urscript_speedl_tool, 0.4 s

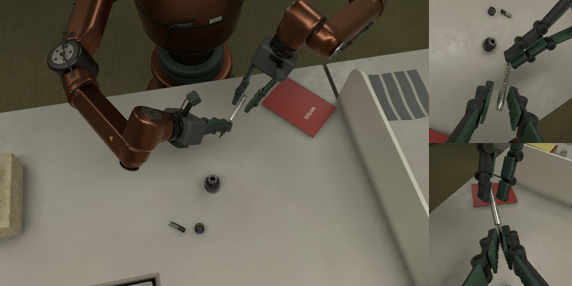R 37 900 531, 65 64 40, 71 -32 -63, 8. L 94 873 592, -41 89 -21, -86 -30 41, 27. Camera 1138, 1 88 47, 100 -2 0

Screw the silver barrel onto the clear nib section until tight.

speedl(in_tool([0.000, 0.000, 0.000, 0.00, 0.00, 0.00]), a=5) # right
rq_move(244) # right
speedl(in_tool([-0.025, 0.001, -0.001, -0.02, 1.23, -0.11]), a=5) # left
rq_move(206) # left
